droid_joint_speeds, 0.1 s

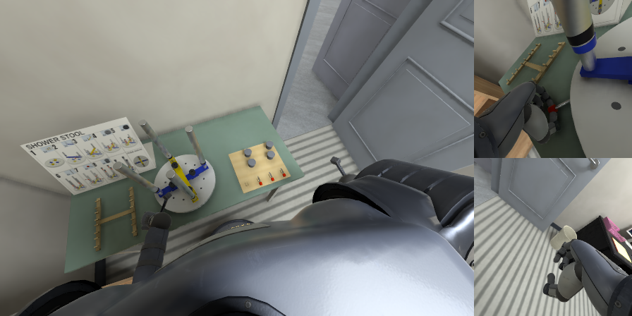R joints -45 13 32 117 -7 -74 82, 142 -532 133, 0 0 -100, -9 -100 0, 14, tips 17 26 106, 17 67 107, 6 44 74, -10 40 66, -22 39 59. L joints -18 12 -13 90 -33 -63 93, 339 302 -5, 5 -3 -100, -47 -88 0, 2, tips 17 -34 106, 19 -58 107, 6 -45 63, -10 -41 57, -21 -41 51. Torso joints 846. Base. Head -20 62. Camera 110 -22 820, 44 -16 -88, -34 -94 0

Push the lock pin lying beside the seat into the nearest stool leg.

[-0.01, 0.00, 0.00, 0.00, 0.01, 0.01, 0.00, 0.85, 0.000, 0.000, 0.000, 0.000, 0.000, 0.000, 0.000, 0.000, 0.000, 0.000, 0.000, 0.000, 0.000, 0.000, 0.000, -0.13, 0.14, 0.03, 0.49, 0.19, -0.18, -0.32, 1.00, 0.000, 0.000, 0.000, 0.000, 0.000, 0.000, 0.000, 0.000, 0.000, 0.000, 0.000, 0.000, 0.000, 0.000, 0.000, 0.000, 0.000, 0.000, 0.00, 0.00, 0.00]
